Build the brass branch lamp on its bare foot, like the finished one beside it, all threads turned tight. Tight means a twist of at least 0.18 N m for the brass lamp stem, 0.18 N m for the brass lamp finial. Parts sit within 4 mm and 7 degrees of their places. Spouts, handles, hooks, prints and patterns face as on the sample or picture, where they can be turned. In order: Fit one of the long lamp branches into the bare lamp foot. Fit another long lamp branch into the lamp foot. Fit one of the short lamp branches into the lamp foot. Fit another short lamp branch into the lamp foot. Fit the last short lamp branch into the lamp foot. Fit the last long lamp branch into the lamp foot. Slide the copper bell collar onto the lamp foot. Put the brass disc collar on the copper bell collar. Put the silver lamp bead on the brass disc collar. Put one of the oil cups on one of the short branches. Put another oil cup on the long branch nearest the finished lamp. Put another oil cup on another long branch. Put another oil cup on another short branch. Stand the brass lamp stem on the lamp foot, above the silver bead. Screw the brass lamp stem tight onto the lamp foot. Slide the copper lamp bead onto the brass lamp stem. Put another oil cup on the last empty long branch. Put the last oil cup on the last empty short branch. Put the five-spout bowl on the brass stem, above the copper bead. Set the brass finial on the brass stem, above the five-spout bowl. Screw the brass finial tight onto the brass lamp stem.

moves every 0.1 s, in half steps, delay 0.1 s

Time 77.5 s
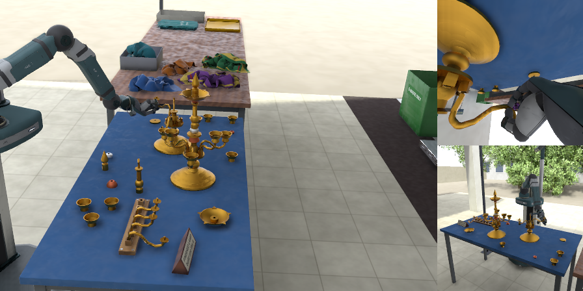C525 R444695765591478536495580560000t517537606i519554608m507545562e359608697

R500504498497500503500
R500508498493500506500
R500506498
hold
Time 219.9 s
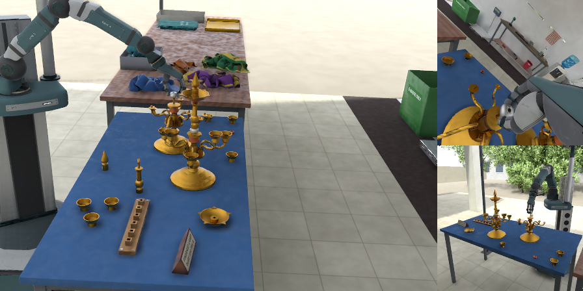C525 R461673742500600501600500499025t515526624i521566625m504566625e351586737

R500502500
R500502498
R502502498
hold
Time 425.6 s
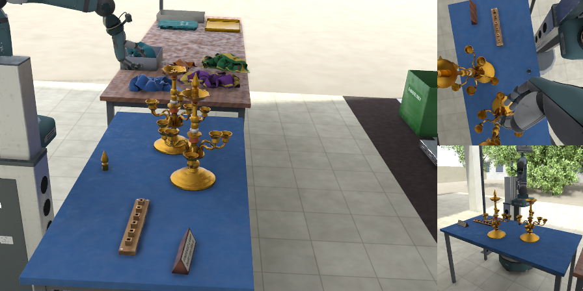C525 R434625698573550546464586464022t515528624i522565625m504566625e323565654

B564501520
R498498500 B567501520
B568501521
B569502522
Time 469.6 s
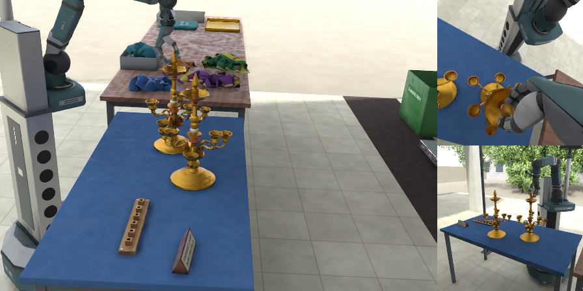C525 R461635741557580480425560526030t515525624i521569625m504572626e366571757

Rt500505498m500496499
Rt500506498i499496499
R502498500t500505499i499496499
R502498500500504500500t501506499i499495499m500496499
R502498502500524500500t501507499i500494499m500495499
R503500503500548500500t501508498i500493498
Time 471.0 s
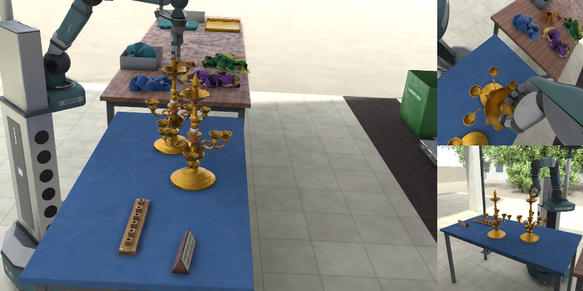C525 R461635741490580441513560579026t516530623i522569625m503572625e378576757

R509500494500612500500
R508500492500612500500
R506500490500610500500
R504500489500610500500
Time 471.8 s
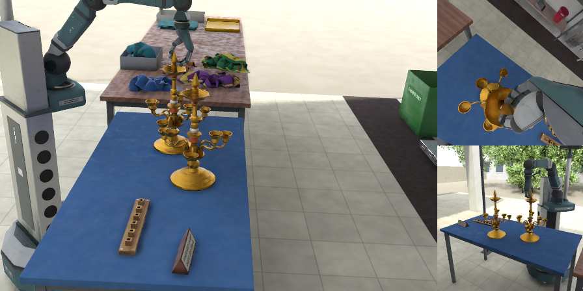C525 R462635742442580517577560478026t516530623i522569625m504571625e381579752

R492498492500610500500
R492498492500610502500t501510497i499492498m500495498
R490498494500612502500t500508498i499493499m500495499
R489498496500612500500t500507499i499494499
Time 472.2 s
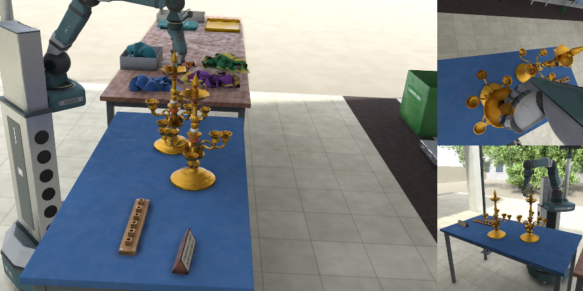C525 R462635741480580557527560425026t516529623i522569625m504571625e373575751

R489498498500610500500
R490500500500610502500t500508498i499494498
R491500504500610502500t500506498i499495498m501496498
R491498506500610500500t500505499i499496499m501497499
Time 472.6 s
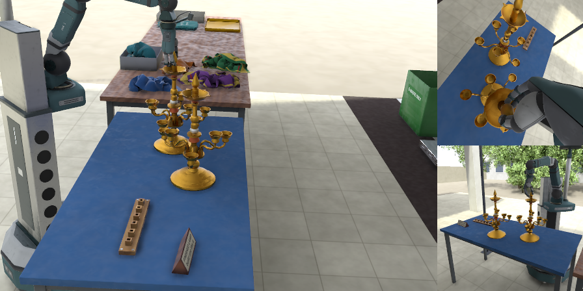C525 R462635741524580555469560426026t515529624i522568625m504571625e368572753

R492498508500610500500t500504499
R493498508500606500500t501506498i499495499m500496499
R495500507500588502500t501508498i499493498m500495499
R499500506500562502500t501507498i499494498
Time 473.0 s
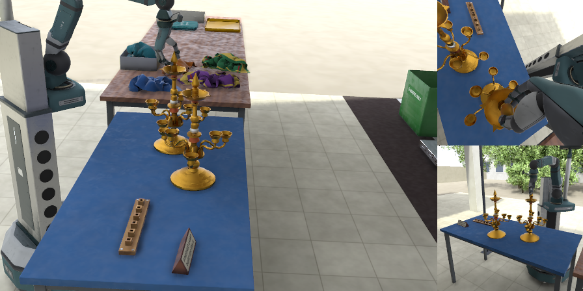C525 R461635741558580516423560479027t515529623i521569625m504572625e365570756

R500498502500532500500t500503499i500497499m500497499
R500498502t500497501i500501500m500499500
R500500500500502500500t500492501i500503500m500501500
R500500500t500492501i500504500
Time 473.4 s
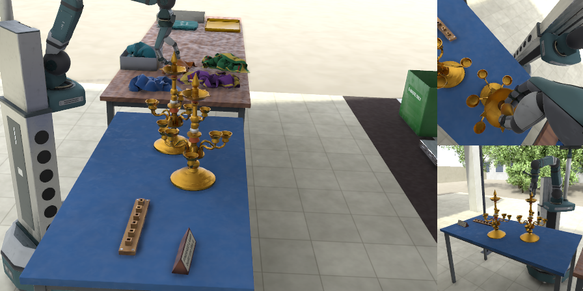C525 R461635741560580503420560496027t515528623i521569625m504572625e365570756

Rm500501500
R500500500500496500500
R500500498500476500500
R501500496500452500500
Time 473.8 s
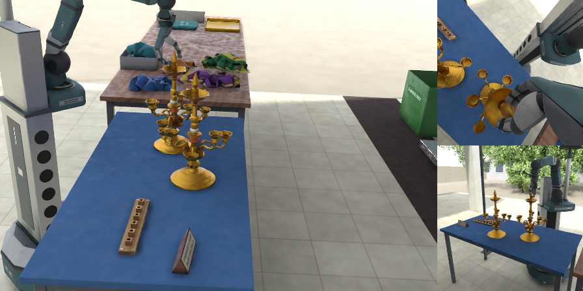C525 R461635741560580504420560495037t515521624i521573625m504573625e365570756

R503500493500424500500
R504500491500402500500i500499500
R507500492500392500500
R509500496500390500500
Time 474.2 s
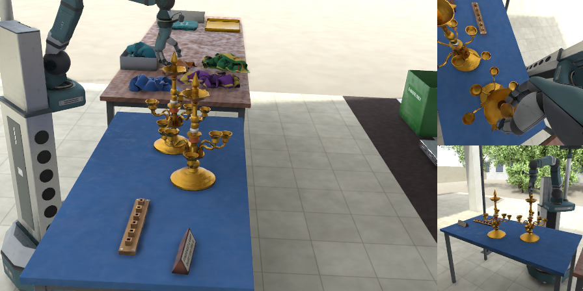C525 R462635741549580534434560455037t515521624i521573625m504573625e365571755

R510500498500390498500
R510500498500388498500
R508498500500388500500
R509500502500390500500
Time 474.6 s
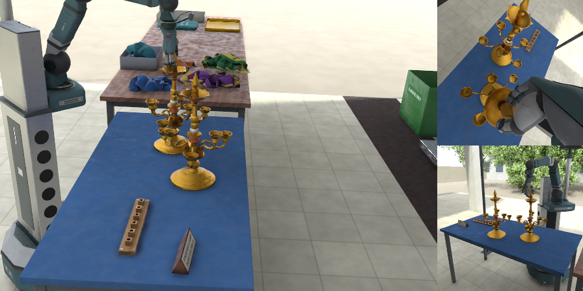C525 R462635741507580560490560421037t515520624i521572625m504573625e371573752

R508500507500390500500
R506500507500390500500
R506500507500390498500
R504500509500390500500
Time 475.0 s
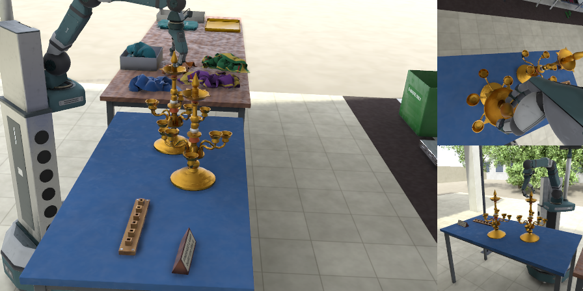C525 R462635741460580545553560440037t515520624i521572625m504573625e378577751

R502500510500390500500
R500500510500390500500
R498500509500390500500
R496500509500390500500
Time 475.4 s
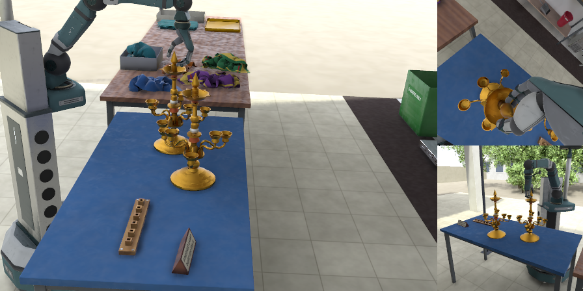C525 R462635741440580500580560499037t515520624i521572625m504573625e382580752

R493500508500390500500
R491500506500390500500
R491498504500390500500
R492500502500390500500
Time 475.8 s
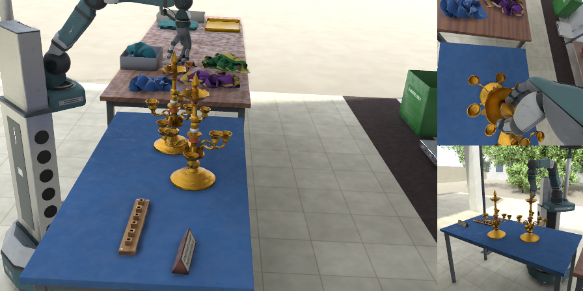C525 R461635741460580455554560559037t515520624i521572625m504573625e381579755

R490500502500390500500
R490500500500390500500m501500500
R491498496500390500500
R492500493500390502500
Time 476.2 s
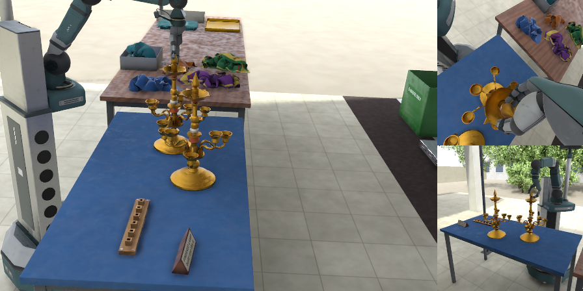C525 R461635741507580440492560579037t515520624i521572625m504573625e375575757

R492500493500390502500
R492500492500394500500
R496498493500414500500
R499500496500438500500
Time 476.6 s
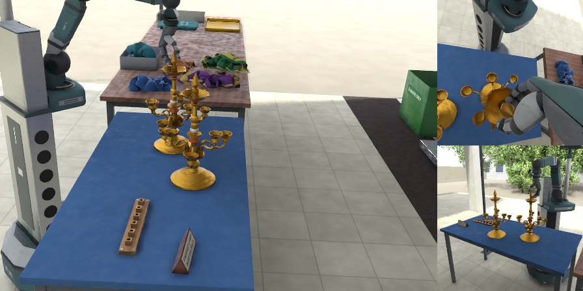C525 R461635741549580464436560547037t515520624i521572625m504573625e368571757

R500502498500466500500
R500500498
hold
hold
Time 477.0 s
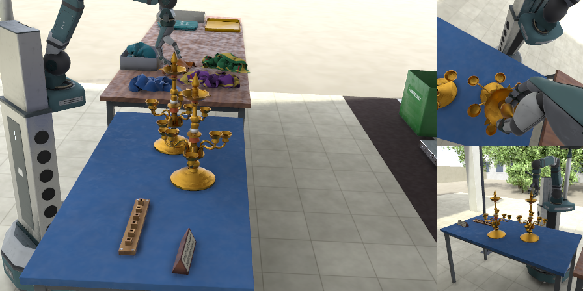C525 R461635741557580480425560526037t515520624i521572625m504573625e366571757

Rt500505500i500496500
hold
R502498500t500505500i500496500
Rt500502500i500499500m500499500
Rt500505499i499497499m500497499
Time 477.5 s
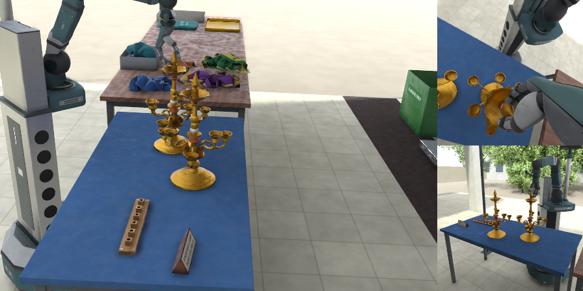C525 R461635741557580480425560527032t515526624i522571625m505574626e366571757

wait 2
R500500500500500500500
R500500500500504500500
R502500502500522500500
R503498503500546500500t500503499i500496499
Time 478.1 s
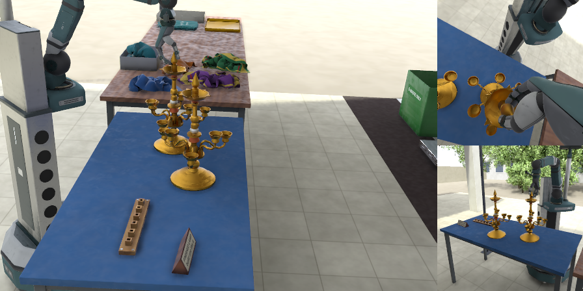C525 R461635741556580478426560529028t515528624i521570625m504573625e367571757

R504500507500572500500t501504499
R506500509500594500500t501506498i500494499m500494499
R508500507500604500500t501507498i500494499
R509500504500606500500t500507498i500493499
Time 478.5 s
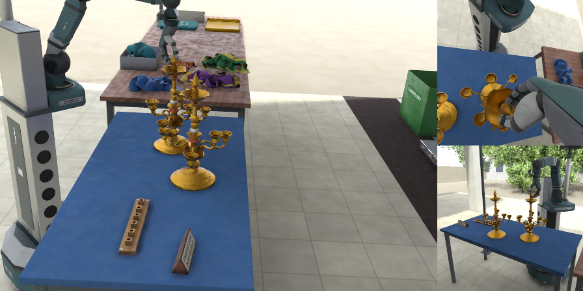C525 R461635741539580454448560561027t516529623i521569625m505573625e370572757

R511500502500606498500t500508498i500493499m500493499
R510500500500604498500t500509497i499492498
R510500498500604498500t500510497i499491498m500493498
R511500495500604500500t500511497m500492498
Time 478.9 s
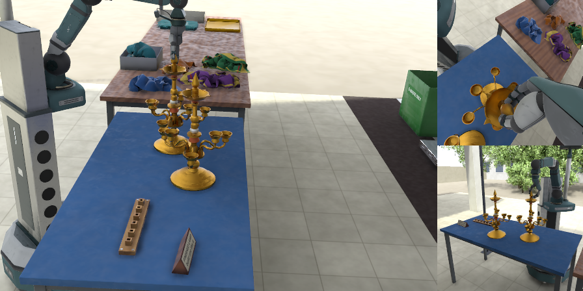C525 R461635741494580440508560579026t516529623i521568625m505573626e377576757

R511500494500606500500t500513497i500490498
R508500492500606500500t500513496i500490497
R506500489500606498500t501515496i500490497
R504500489500604500500t501514496
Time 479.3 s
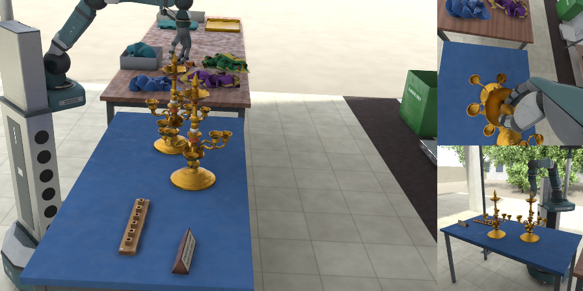C525 R462635742453580462562560550026t516529624i521568625m505573625e382580755

R501500487500604500500t500513496i499491498
R501500487500606500500t500512497i499492498
R497500488500606500500t500511497
R495500487500604500500m500493498
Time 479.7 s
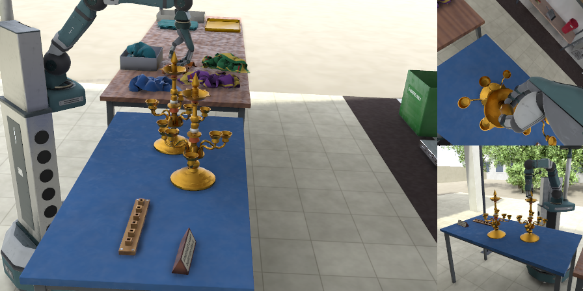C525 R462635742442580514578560482026t515529624i521567625m505572625e381579752

R493500487500604500500t501511497i499493498
R492500490500606502500t501510497m499494498
R490500490500606502500t502510497i499494498
R488500492500606500500t504511497
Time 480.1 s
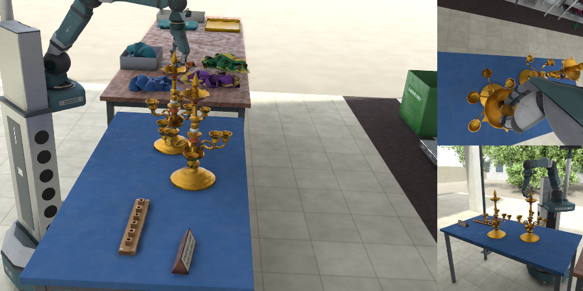C525 R462635741464580548548560436026t513529624i521567625m505572625e377577751

R487498495500606500500
R487498499500606502500t504512497i500493499
R488500501500604502500t505514496i500492498
R488500503500600502500t504515496i499490498m500492499
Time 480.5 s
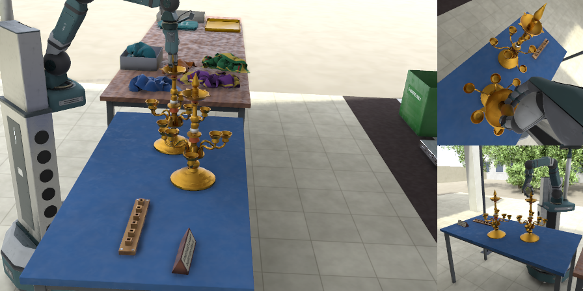C525 R462636741510580559488560421026t514529623i521567625m504572625e370573752

R490498502500584502500i499491498
R493500504500560502500t503511497i499494498m500494499
R493500506500532500500t500503499i500499499m500498499
Rt499499500i500502500m500501500
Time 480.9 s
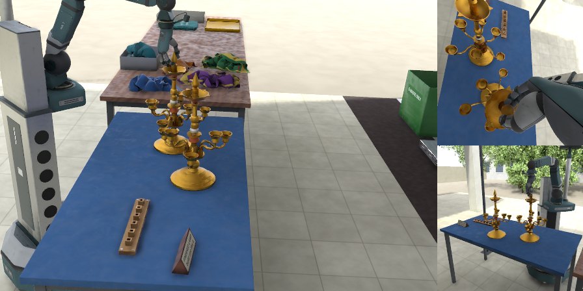C525 R462636740542580543444560443025t515529624i522566625m504572625e366571754

Rt499497500i500504500m500503500
R498498502500500502500m500503500
Rm500502500
R502500500m500498500
